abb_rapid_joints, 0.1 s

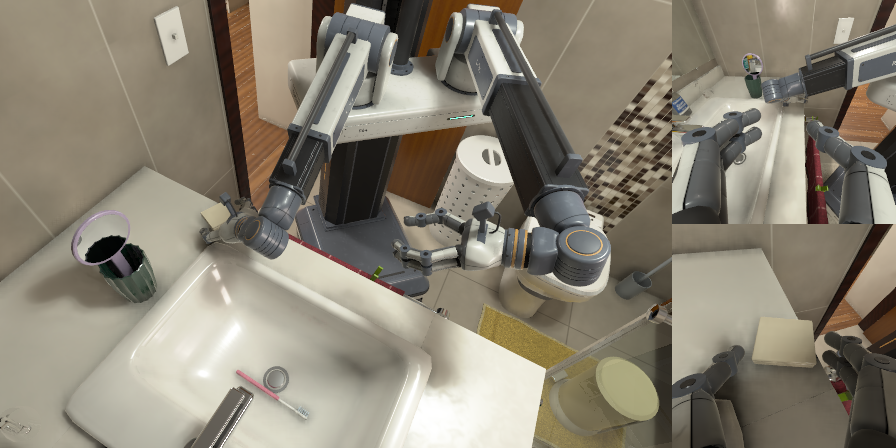R joints 37 73 93 -45 -102 -156, 262 -543 900, -74 -31 -60, -46 88 11, 88, tips 0 -53 146, 12 52 147, -12 52 147. L joints -20 93 272 70 -107 -8, 561 -250 1147, -57 -75 -34, -77 63 -8, 50, tips 0 34 145, 12 -33 146, -12 -33 147. Torso joints 685. Camera 868 -515 1662, -55 24 -80, 29 95 9
T_ROB_R: MoveAbsJ [37.1,73.3,93.0,-45.1,-102.2,-155.8], vmax, fine, tool0;
T_ROB_R: g_MoveTo 88.0;
T_ROB_R: Set_thumb [0.0,-53.3,145.7];
T_ROB_R: Set_index [11.5,52.0,147.0];
T_ROB_R: Set_middle [-11.5,51.6,146.9];
T_ROB_L: MoveAbsJ [-20.0,93.0,272.5,70.2,-107.4,-8.3], vmax, fine, tool0;
T_ROB_L: g_MoveTo 49.8;
T_ROB_L: Set_thumb [0.0,34.0,145.3];
T_ROB_L: Set_index [11.5,-33.2,146.4];
T_ROB_L: Set_middle [-11.5,-32.7,146.6];
Set_torso [684.5];

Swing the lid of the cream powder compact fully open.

T_ROB_R: MoveAbsJ [37.2,72.8,94.8,-44.8,-101.8,-155.8], vmax, fine, tool0;
T_ROB_R: g_MoveTo 88.2;
T_ROB_R: Set_thumb [0.0,-53.6,145.8];
T_ROB_R: Set_index [11.5,52.3,147.0];
T_ROB_R: Set_middle [-11.5,51.5,146.8];
T_ROB_L: g_MoveTo 49.7;
T_ROB_L: Set_thumb [0.0,34.1,145.3];
T_ROB_L: Set_index [11.5,-32.5,146.5];
T_ROB_L: Set_middle [-11.5,-32.9,146.5];
